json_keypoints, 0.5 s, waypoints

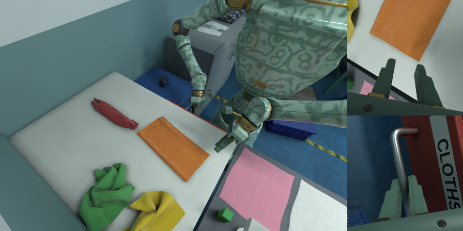R 325 -197 684, 50 39 -77, 83 4 55, 12. L 518 -6 855, 57 -27 -78, -82 -16 -54, 30. Base. Camera 854 4 1405, -50 -34 -79, -61 79 4
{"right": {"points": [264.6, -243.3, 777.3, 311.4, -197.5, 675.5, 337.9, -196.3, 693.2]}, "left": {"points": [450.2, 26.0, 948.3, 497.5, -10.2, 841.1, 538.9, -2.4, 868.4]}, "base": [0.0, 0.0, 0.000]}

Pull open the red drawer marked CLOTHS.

{"right": {"points": [204.6, -246.0, 790.3, 227.0, -201.0, 680.4, 253.2, -199.9, 689.7]}, "left": {"points": [449.7, 25.9, 948.6, 497.0, -10.2, 841.4, 538.4, -2.4, 868.8]}, "base": [-0.1, 0.0, 0.000]}
